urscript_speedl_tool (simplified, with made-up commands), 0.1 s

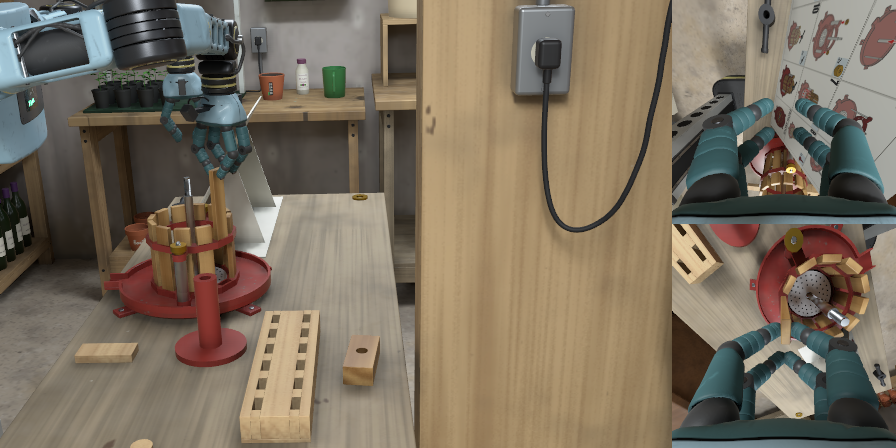R -207 353 1323, -2 100 1, -85 -2 52, 4, tips 19 -8 131, 19 12 131, -19 6 130, -19 -5 130. L -336 366 1671, 0 100 0, 99 0 17, 21, tips 18 19 131, 19 -18 131, -19 -19 131, -19 19 131. Base. Camera 596, -1 33 94, 100 3 0

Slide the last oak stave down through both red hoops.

right: speedl(in_tool([-0.005, -0.002, 0.031, 0.00, 0.00, 0.00]), a=5)
right: rq_move(255)
right: set_thumb([0.000, 0.000, 0.000])
right: set_index([0.000, 0.000, 0.000])
right: set_middle([0.000, 0.000, 0.000])
right: set_ring([0.000, 0.000, 0.000])
left: speedl(in_tool([0.000, 0.000, 0.000, 0.00, 0.00, 0.00]), a=5)
left: rq_move(205)
left: set_thumb([0.000, 0.000, 0.000])
left: set_index([0.000, 0.000, 0.000])
left: set_middle([0.000, 0.000, 0.000])
left: set_ring([0.000, 0.000, 0.000])
set_base([0.000, 0.000, 0.00])
